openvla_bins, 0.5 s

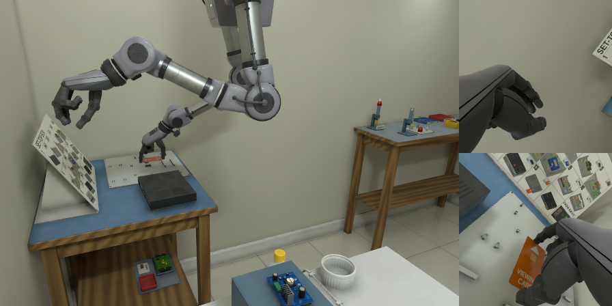R -337 21 1424, -9 85 52, -94 10 -32, 54, tips 15 2 124, 25 98 126, 5 44 66, -12 42 59, -27 38 54. L -366 -75 765, -33 93 14, 94 31 15, 14, tips 15 -32 124, 22 -62 125, 5 -61 126, -11 -40 66, -27 -37 60. Base. Camera 566, 1 -94 -34

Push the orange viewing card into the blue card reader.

130 144 132 127 129 128 104 128 128 128 128 128 128 128 128 128 128 128 128 128 128 128 128 128 128 128 128 128 38 128 128 128 128 128 128 128 128 128 128 128 128 128 128 128 128 128 128
